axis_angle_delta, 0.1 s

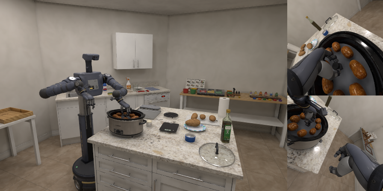R 520 -292 288, 0 -1 -100, 97 26 0, 22, tips 15 21 124, 15 73 126, 7 43 74, -10 40 66, -21 39 59. L 656 -14 174, 0 0 -100, -95 -32 0, 26, tips 16 -26 124, 24 -66 125, 7 -68 126, -10 -40 66, -21 -40 59. Base. Camera 1795 -1041 715, -64 73 -22, 75 66 0

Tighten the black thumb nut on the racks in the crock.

right position: 0.0 0.2 0.0; rotation: -0.99 -0.14 0.07 0.1; gripper: 2.2; thumb: 0.0 0.0 0.0; index: 0.0 0.0 0.0; middle: 0.0 0.0 0.0; ring: 0.0 0.0 0.0; little: 0.0 0.0 -0.1
left position: 0.0 0.1 -0.1; rotation: -0.58 -0.59 0.56 0.3; gripper: 2.2; thumb: -0.1 -0.4 0.0; index: 0.0 0.5 0.0; middle: -0.1 -0.1 0.0; little: 0.0 0.0 0.0
base: 0.0 0.0 0.0
